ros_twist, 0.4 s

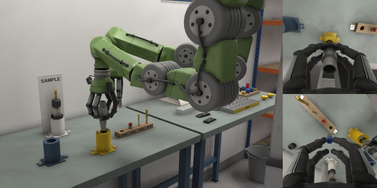R 570 -104 1039, 0 0 -100, -43 90 0, 13, tips 18 -15 146, 18 14 146, -18 10 145, -18 -10 145. L 528 49 1010, 0 0 -100, -27 -96 0, 33, tips 19 24 146, 18 -25 146, -18 -25 146, -18 24 146. Base. Camera -98 909 1362, 46 -85 -25, -88 -47 1

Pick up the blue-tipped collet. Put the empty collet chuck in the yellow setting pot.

right_twist: {linear: {x: 0.001, y: 0.001, z: 0.000}, angular: {x: 0.00, y: 0.00, z: 0.00}}
right_gripper: {position: 0.000}
right_thumb: {thumb_x: 0.000, thumb_y: 0.000, thumb_z: 0.000}
right_index: {index_x: 0.000, index_y: 0.002, index_z: 0.001}
right_middle: {middle_x: 0.000, middle_y: 0.003, middle_z: 0.001}
right_ring: {ring_x: 0.000, ring_y: 0.000, ring_z: 0.000}
left_twist: {linear: {x: 0.000, y: 0.002, z: -0.069}, angular: {x: 0.01, y: 0.01, z: -0.13}}
left_gripper: {position: 0.019}
left_thumb: {thumb_x: 0.000, thumb_y: 0.000, thumb_z: 0.000}
left_index: {index_x: 0.000, index_y: 0.000, index_z: 0.000}
left_middle: {middle_x: 0.000, middle_y: 0.000, middle_z: 0.000}
left_ring: {ring_x: 0.000, ring_y: 0.000, ring_z: 0.000}
cmd_vel: {linear: {x: 0.000, y: 0.000}, angular: {z: 0.000}}
